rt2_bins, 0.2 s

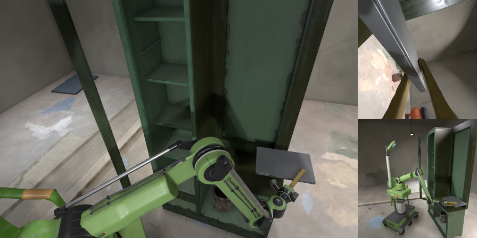R 21 -1001 692, 36 -93 0, -7 -2 100, 3. Camera -437 -227 1639, 75 -25 -61, -38 -92 -9

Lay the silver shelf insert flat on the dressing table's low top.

0 128 128 120 128 128 128 255
